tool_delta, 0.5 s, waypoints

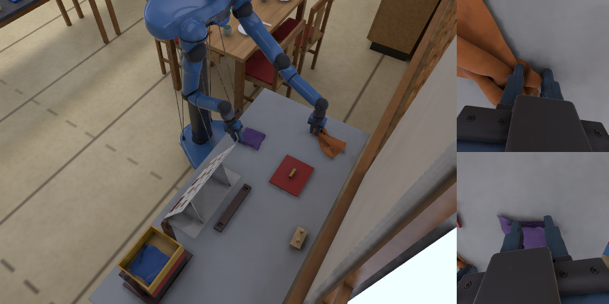R 54 1466 1125, 34 91 -23, -84 40 36, 32. L 507 1516 1216, 4 100 -3, -86 5 51, 28. Base. Camera 1531, 0 82 58, 100 0 0

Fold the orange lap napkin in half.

R500500500 L499498500500500500481 B500500500
